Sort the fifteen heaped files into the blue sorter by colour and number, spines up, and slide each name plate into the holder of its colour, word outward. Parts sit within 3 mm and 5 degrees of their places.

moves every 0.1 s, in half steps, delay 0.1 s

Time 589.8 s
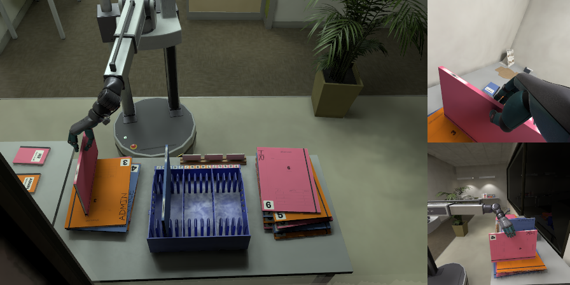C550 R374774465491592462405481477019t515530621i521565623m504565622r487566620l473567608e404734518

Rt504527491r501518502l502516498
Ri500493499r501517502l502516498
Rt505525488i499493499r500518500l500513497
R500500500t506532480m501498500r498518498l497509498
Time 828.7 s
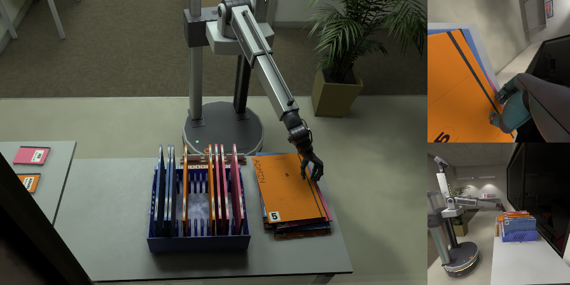C550 R615824466485584447596524511027t515527622i521570623m504568623r487569619l472570608e589767509

Ri501496499
hold
Ri500496500
Ri500496500
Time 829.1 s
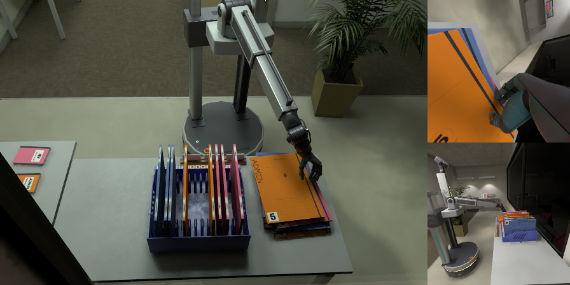C550 R615824466485584448596524511027t515527622i521569623m504568623r487569619l472570608e589767509

R494502497
R482502496i500496499
R466502495i500496499
R458502494i500496499
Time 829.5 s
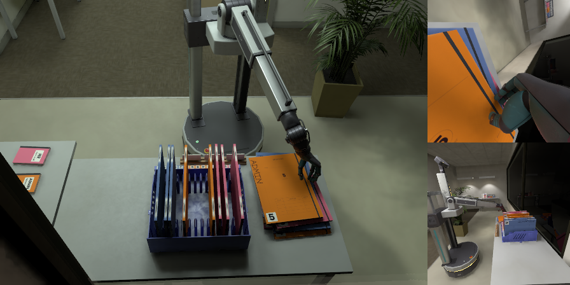C550 R613824466485584448596524511026t515527622i521568623m504568623r487569619l472570608e588767508

R462498496
R484478502500504496500
R503458510497510490500i500498500
R506464525494520477500i500501500
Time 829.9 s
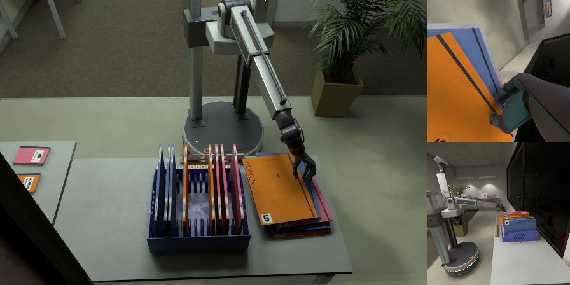C550 R608820466486584447597521508025t515527622i521565622m504568623r487569619l472570608e582764510

R498482538489528465500i500503501
R484494545488534459500
R472496545488536459500
R458496544488536459500
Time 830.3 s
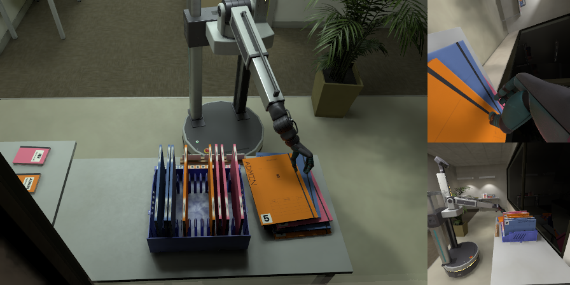C550 R606817475496582443599494484026t515527622i521568623m504568623r487569619l472570608e574769527

R446496543488536459500
R433496544488536457500
R426498543488536457500
R420498542488538459500
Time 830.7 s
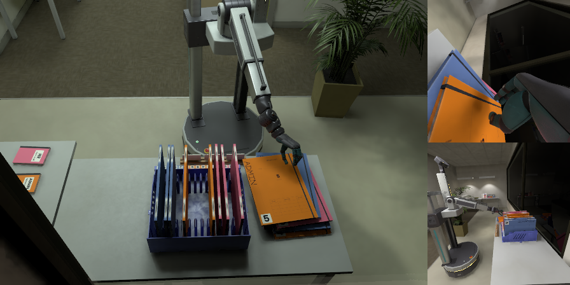C550 R594816484505577436585463462026t515527622i521568623m504568623r487569619l472570608e561776547

R420498540488538459500
R420500542488536459500
R422500541488536461500
R420500540488538459500
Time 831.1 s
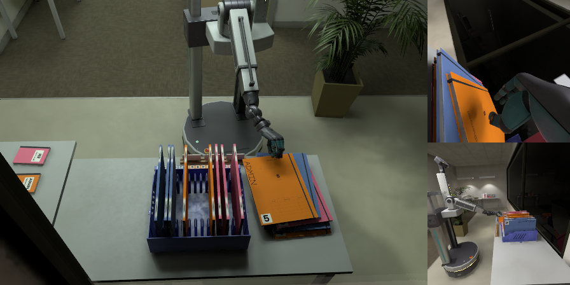C550 R578815493509569428557437447026t515527622i521568623m504568623r487569619l472570608e551784563

R422498541488538459500
R422498541488538461500
R424498541488538461500
R432500534489534465500
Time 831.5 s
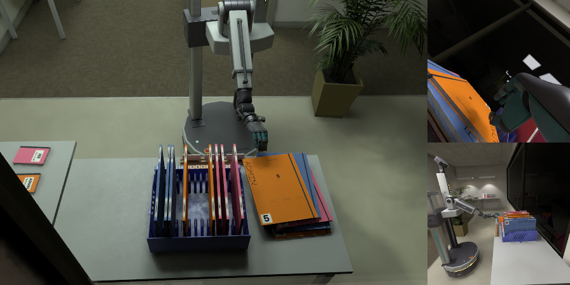C550 R562814502508560420521421443026t515527622i521568623m504568623r487569619l472570608e546791577

R447500525493526473500
R471502513495516485500
hold
hold
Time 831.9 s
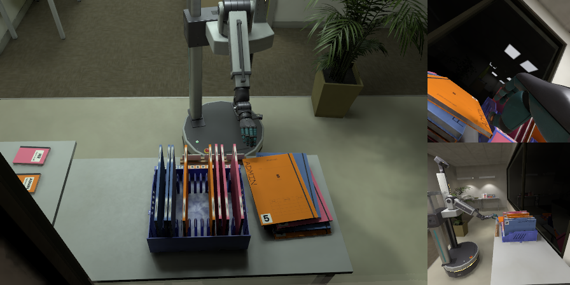C550 R555814506505556417503417444026t515527622i521568623m504568623r487569619l472570608e546794582

hold
R498500498
hold
R500518498
R501550494
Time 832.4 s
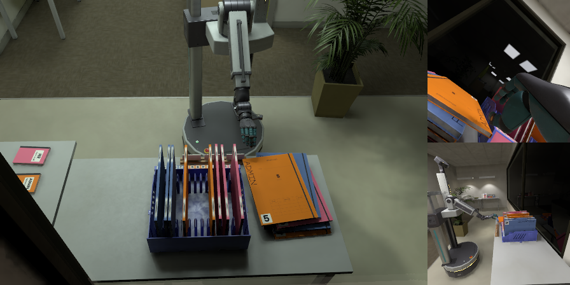C550 R555815506505556417503417444026t515527622i521568623m504568623r487569619l472570608e546795582

R500570484
R501570470
R502550454
R504524440
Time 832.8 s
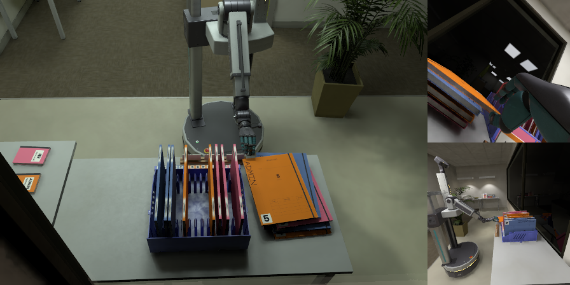C550 R555828500505555417503417445026t515527622i521568623m504568623r487569619l472570608e546807575

R503506444
R501500464
R502498484
hold
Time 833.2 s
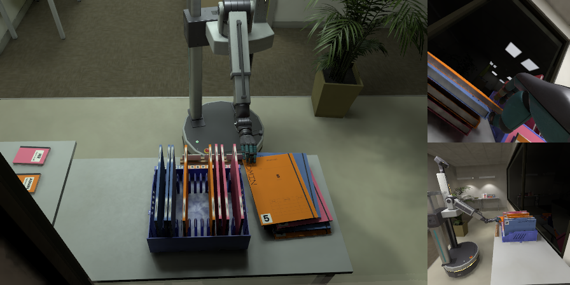C550 R556829492505556417503417444026t515527622i521568623m504568623r487569619l472570608e547808568

R500500498
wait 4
R500502500
hold
hold
hold
Rt502516499i501495500m500494501r500495501l501502500
Rt503520497i500488498m500491498
Rt503521495i500488497m500490497r500495501
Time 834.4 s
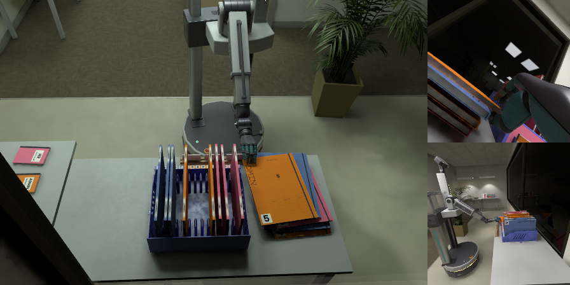C550 R556829492505556417503417444018t515532622i522565623m504565624r487566620l473571608e547808568

Rt504525490i499488497m501488495r500493499l500502500
Rt504525490i499488497m501488495
Rl500502500
Rr501494499l500502500
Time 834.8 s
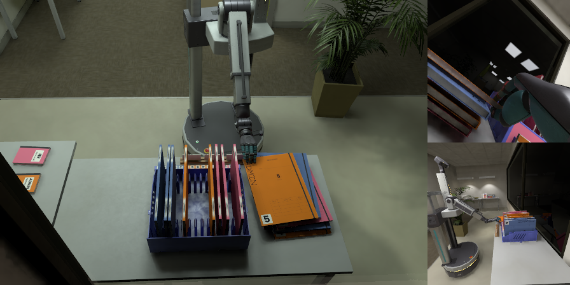C550 R556829492505555417504417445009t517538622i521562623m504562623r487561620l473573608e547808568

Ri500489497m500489495r501492498l500502500
Rt503524489r501491498
Rr501490497l500501500
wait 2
R502476500497498512500r500499499
R504452500491494527500r500500499
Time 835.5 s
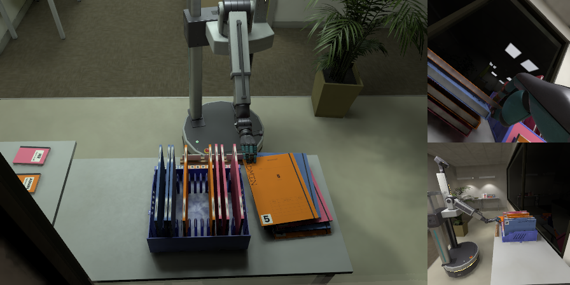C550 R556828492504555416505416445008t517537623i523561622m504560622r487559620l473576607e547807568

R506440503482486536500r500502499
R508438503474480538500i499489497r500501499
R510440503470472537500t500522490
R514444503472466536500t498521490r500499500
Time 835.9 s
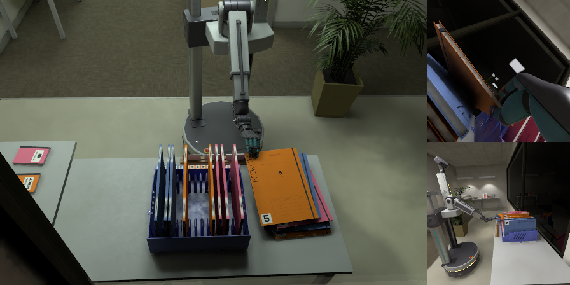C550 R557817492500545411528414457004t520539622i523561623m504556620r487559619l473576607e544802568

R514450503475462534500
R516452502477458532500
R518454502483454531500
R522452502487454531500
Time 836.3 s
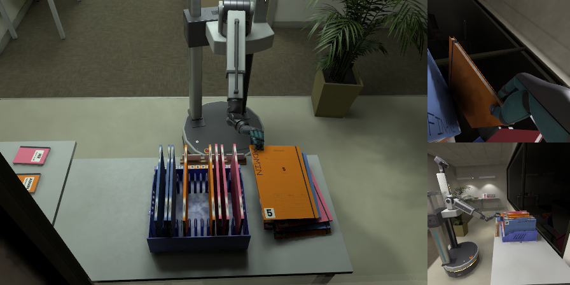C550 R561804493518528406560421488003t520540622i523562623m504556620r488558619l473576607e532795562

R526452502493452531500
R530452503499452532500
R532452503507456535500
R538452504512460537500m500494497
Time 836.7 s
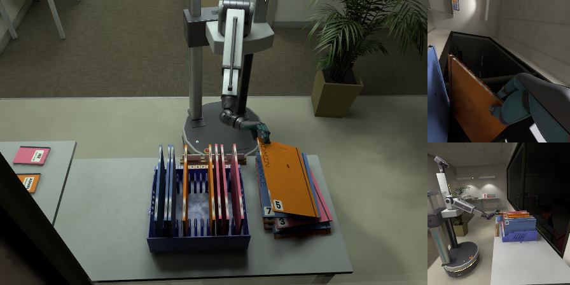C550 R568794494541532414577437513003t520540622i523562623m504556620r488558619l473576607e526780552

R546452504518466540500m501492496
R552454503524472543500
R558456504526478545500m501492496
R562460504526484547500
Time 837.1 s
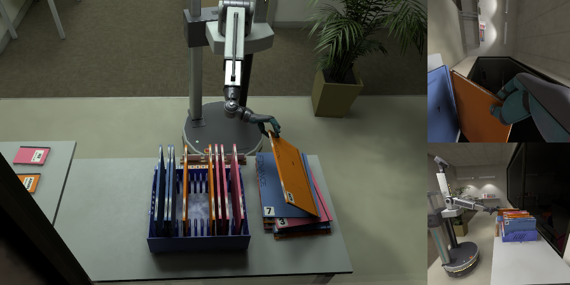C550 R578786496545556431588459524003t520540622i523562623m504555619r488558619l473576607e533757544

R570462507525488549500
R578466507525492549500
R586472508521496550500
R589478511517498552500
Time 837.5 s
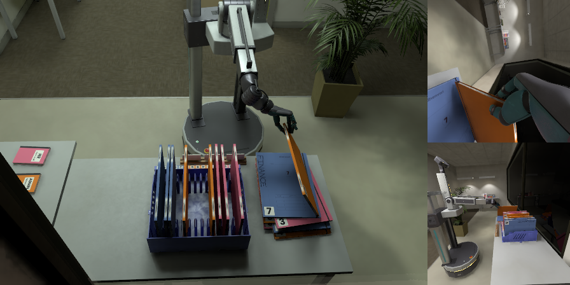C550 R593779498526580446596488527003t520540622i523562623m504554619r488558619l473576607e555736538

R585486510510500545500
R571492509505502537500
R542496506500500520500
hold
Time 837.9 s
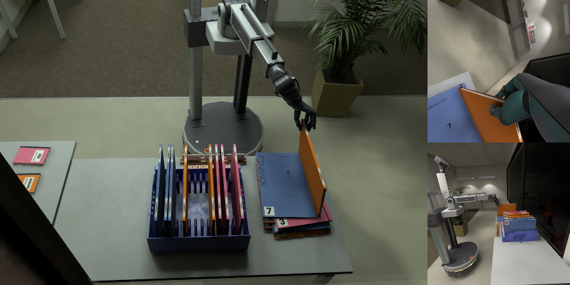C550 R609777500499587451595515526003t520540622i523561623m504554619r488558619l473576607e577727537

R498500500500500500500
R496500500
R498500500502500500500
R498498500
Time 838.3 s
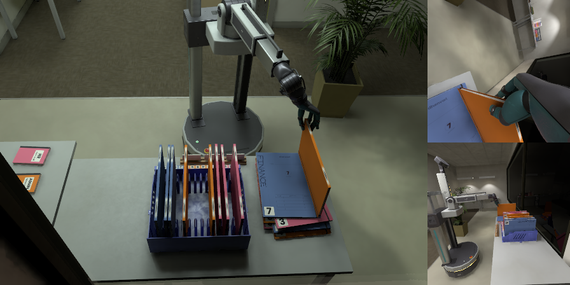C550 R609777500499587451595517527003t520539622i523561623m504554619r488558619l473576607e577727537

hold
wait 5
R498500500t499511496i499494499m500496499
Rt499500500i500499500m500501500
Rt500499500i500501500r500501500l500501500
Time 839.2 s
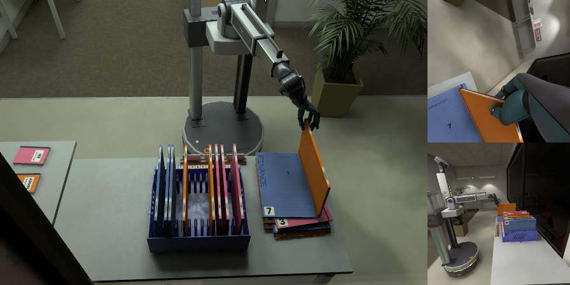C550 R609777500499587451595516527005t520538623i523561623m504555619r488558619l473576607e577727537

hold
Rt500500499i500502500m500501500r500502500l500502500
Rt500500499r500502500l500502500
Rt499496499i500505500m500505500r500505500l500505499
Rt497492499i499503500m500510502r500505500l500503499
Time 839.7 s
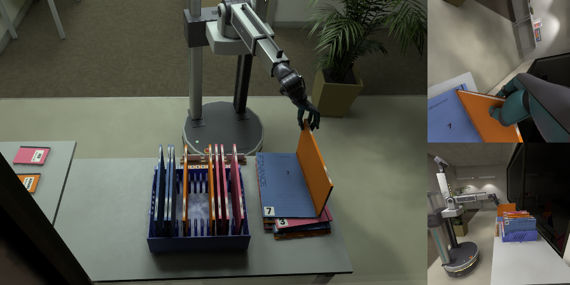C550 R609777500499587452595516527009t520537622i523563623m504557620r488560619l472578607e577727537

Rt496493500i499501500l500501500
Rt496496501m500506503l500499500
R500496482500500498500i499499500m500501502l500498501
R505492450503502494500t499501500l500497501
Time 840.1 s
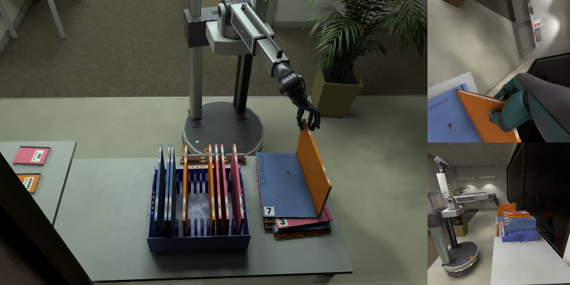C550 R609777500499587452595516527022t516529622i522565623m504567622r487565619l472580607e577727536

R510488419505502490500m500498501
R513486403507504489500m500499500r500501500l500497500
R512484397507504489500t499500500l500497500
R512484399505504488500
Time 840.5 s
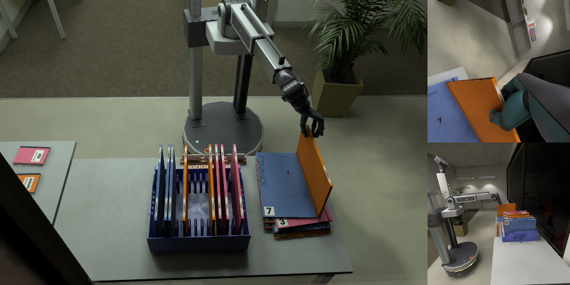C550 R612775483503589455596509525020t516530622i521565623m504565623r487565619l472576607e577725516

R511484403505504488500l500498500
R510486415505504490500l500498501
R506490438503502492500l500497500
Rl500497500
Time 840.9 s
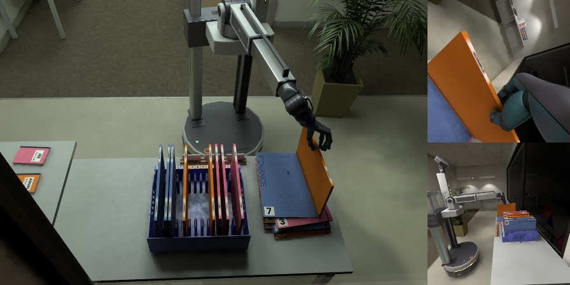C550 R614772464509591459597501523020t515530622i521565623m504565623r487566619l472573608e577724498

R499498494l500497500
Rl500497500
Rl500497500
Rt503517497i500492499m500495500r500513501l501503500
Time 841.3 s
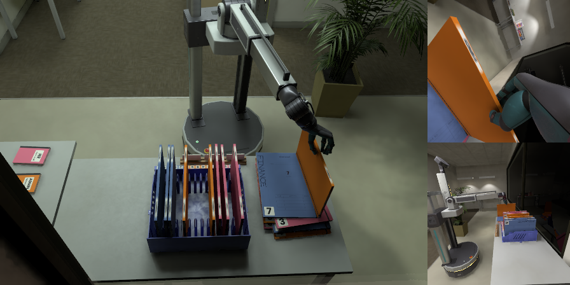C550 R614771462510591459597500523020t515530622i521565623m504565623r487566619l472569608e577724497

Rt505528490r501517502
Rr501517501
Rt505527486i500493498r500518500l500504500
Rt507534476i500488497m500497499r498517498
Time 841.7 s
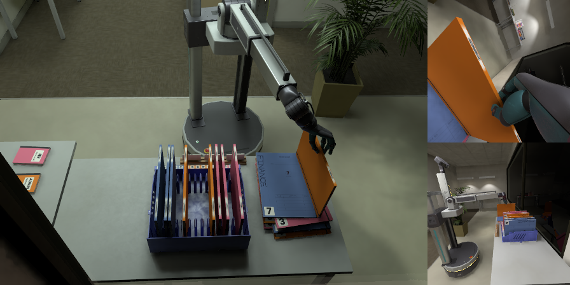C550 R614771462510591459597500523005t517543620i521564623m504562624r488585621l473574608e577724497

Rt507534475m501495499r498517497
Rt506534472m501491497r498517496
Rt506533471m501486496r498517495
Rt505533470r498517493
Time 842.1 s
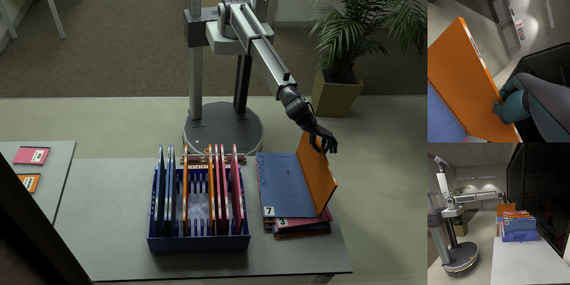C550 R614771462510591459597500523003t519548618i523568623m504565625r486608617l473576607e577724497

Rr498516492
Rt505533470r499516491
hold
hold
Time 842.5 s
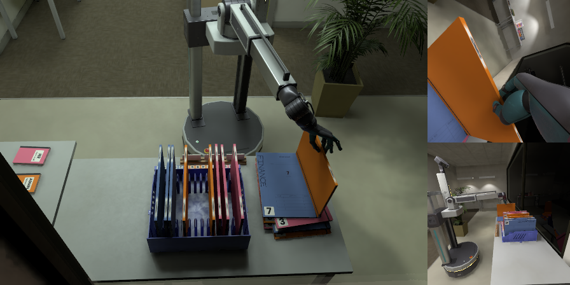C550 R614771462510591459597500523003t519548617i523568624m504565625r484627607l473576607e577724497

R490468503
R474436503
R441410508500500502500
R410404511500498504500
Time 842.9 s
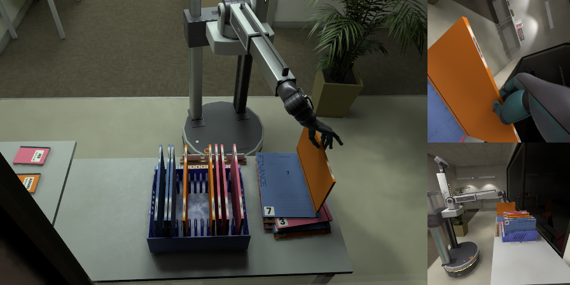C550 R609761463509591459597500523003t519549617i523569624m504565625r484629606l473576607e572715498

R392400512
R390404512500498504500
R390404512500498504500
R392404512500498504500
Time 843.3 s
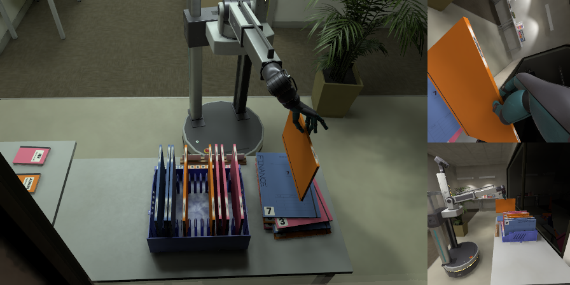C550 R587741466508591458597503525003t519549617i523569624m504565625r484629606l473576607e554697501

R390406512500498504500
R386410513502498504500
R378424514502498504500
R372440514500498504500
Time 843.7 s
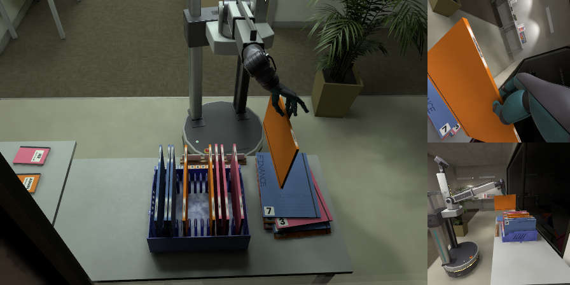C550 R563723469506591458596505526003t519549617i523569624m504565625r484629606l473576607e534681503

R366462515500498504500
R364480515500496504500
R378494512502498504500
R403498509502498504500
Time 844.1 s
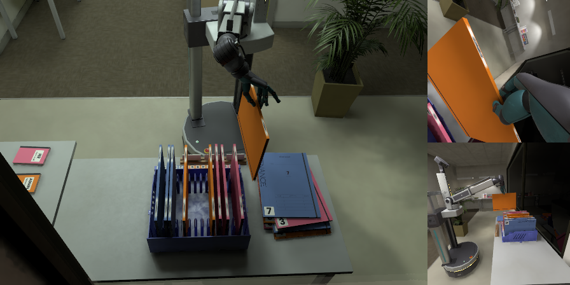C550 R536718472505591458596507528003t519549617i523569624m504565625r484629606l473576607e512676506

R445498505
R480498502500500502500
hold
hold
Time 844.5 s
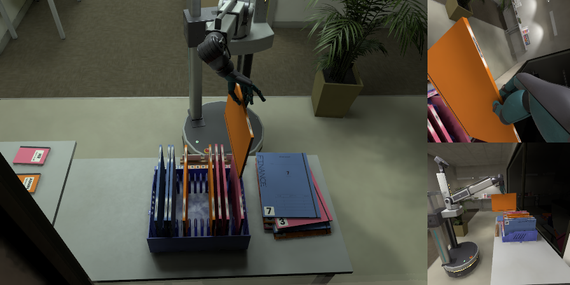C550 R529718473505591458595509529003t519549617i523569624m504565625r484629606l473576607e506676506

hold
hold
hold
R502498500
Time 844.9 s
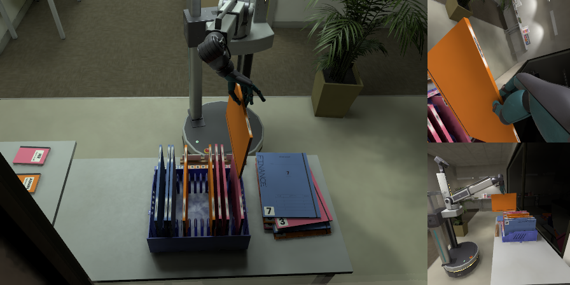C550 R529718473504591458595509529003t519549617i523569624m504565625r484629606l473576607e506676506

hold
hold
hold
B502497500
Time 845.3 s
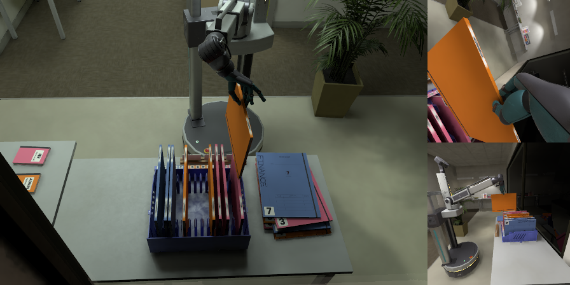C550 R529718473504591458595509529003t519549617i523569624m504565625r484629606l473576607e506676506

B507489500
B514478500
B520467500
B526457500
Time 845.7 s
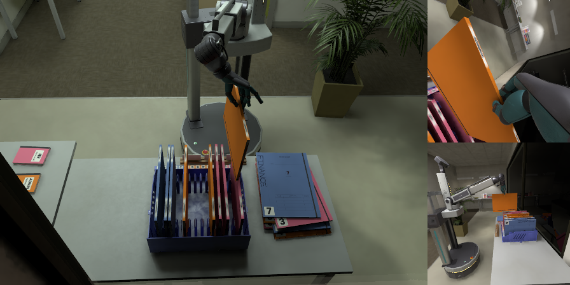C550 R523718467504591458595509529003t519549617i523569624m504565625r484629606l473576607e499676499

R496500496 B531451500
B533448500
B533447501
B532449501
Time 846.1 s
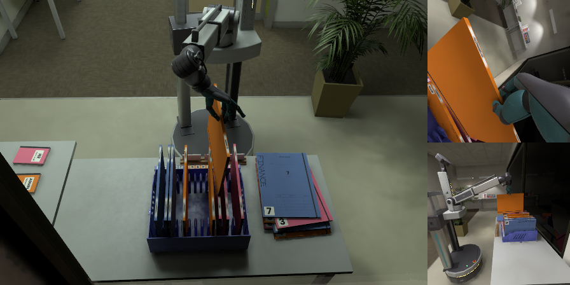C550 R505718448504591458595509529003t519549617i523569624m504565625r484629606l473576607e482676481

B529454500
B524462500
B517473500
B509485500
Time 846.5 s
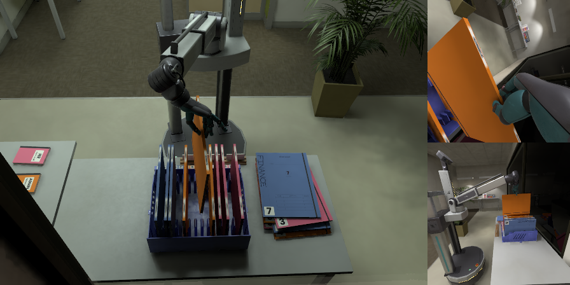C550 R491719434505591458595508529003t519549617i523569624m504565625r484629606l473576607e468676468

hold
hold
hold
hold
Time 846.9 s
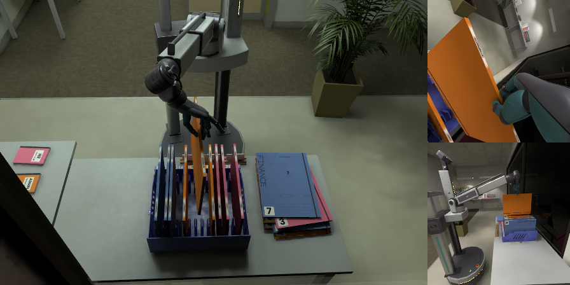C550 R491718434504591458595509529003t519549617i523569624m504565625r484629606l473576607e467676467

hold
hold
hold
hold
hold
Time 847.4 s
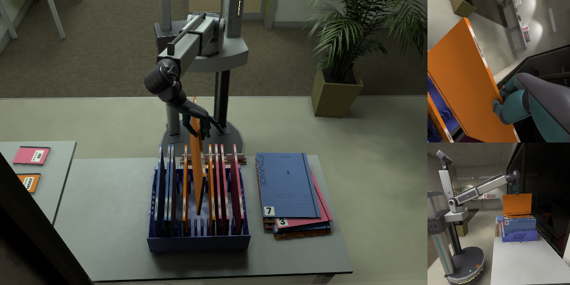C550 R491718434504591458595509529003t519549617i523569624m504565625r484629606l473576607e467676467

hold
R498496500499508492500
R496496500500516484500
hold
R498498500500504496500
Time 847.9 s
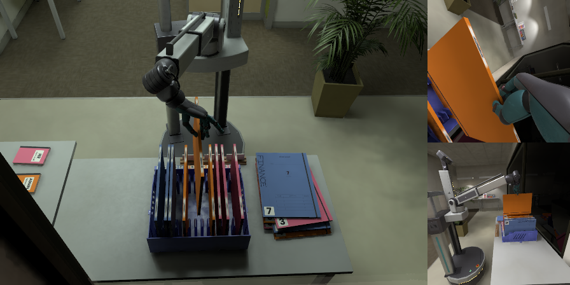C550 R490718434508590458598502522003t519549617i523569624m504565625r484629606l473576607e465677469

hold
hold
R502498500
hold
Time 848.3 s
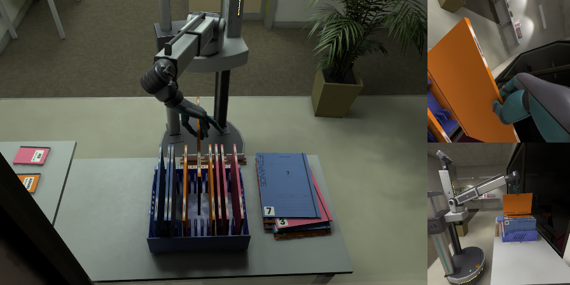C550 R490718434508590457598502522003t519549617i523569624m504565625r484629606l473576607e465677469

hold
hold
R500532502
R500568504
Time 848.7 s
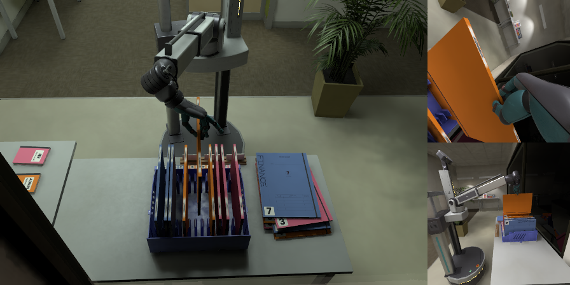C550 R490718434508590457598502522003t519549617i523569624m504565625r484629606l473576607e465679469

R500592504
R499596506
R499600506
R499598506
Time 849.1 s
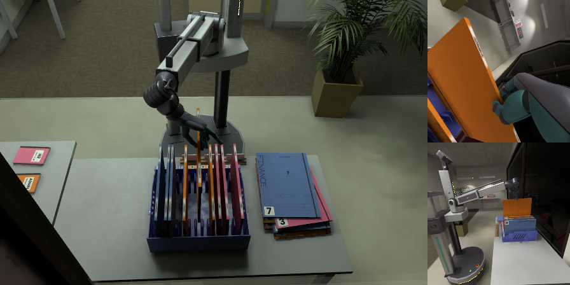C550 R490738435508590457598502522003t519549617i523569624m504565625r484629606l473576607e465698471

R500582504
R500566502
R501552494
R501546488
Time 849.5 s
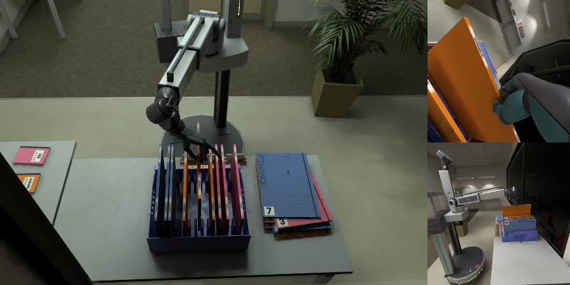C550 R490755435508590457598502522003t519549617i523569624m504565625r484629606l473576607e465711471

R502544484
R502542484
R501550490
R500558498
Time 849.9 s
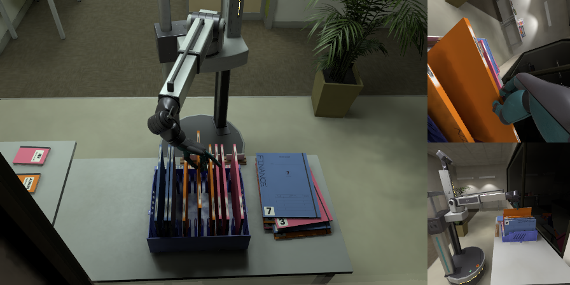C550 R490765432508590458598502522003t519549617i523569624m504565625r484629606l473576607e465720468

R499568506
R499572510
R499564508
R500550504
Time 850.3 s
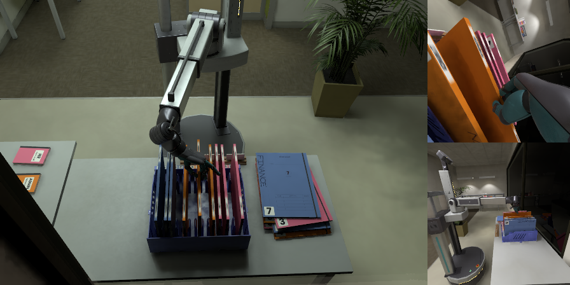C550 R490780433508590457598502522003t519549617i523569624m504565625r484629606l473576607e465733470

R500528502
hold
hold
hold
